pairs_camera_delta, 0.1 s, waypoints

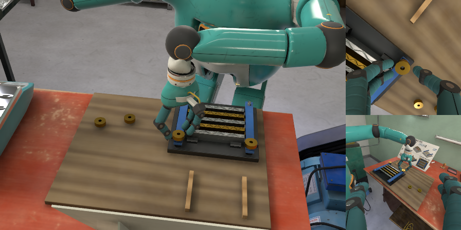R -140 -394 1123, 41 80 -45, -83 12 -55, 126, tips 0 -75 146, 12 74 147, -12 74 147. L 12 37 988, -4 77 64, -86 30 -41, 35, tips 0 26 145, 12 -26 146, -12 -26 147. Base. Camera 725, 3 -78 -63

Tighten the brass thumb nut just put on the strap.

R: position x=+0 y=+0 z=+0 | L: position x=+2 y=+2 z=+0 rotation rx=+1.4 ry=-30.0 rz=-25.2 grip=-1 thumb thumb_x=+0 thumb_y=+0 thumb_z=+0 index index_x=+0 index_y=+0 index_z=+0 middle middle_x=+0 middle_y=+0 middle_z=-1 | base forward=+1 left=+0 turn_left=+0.0
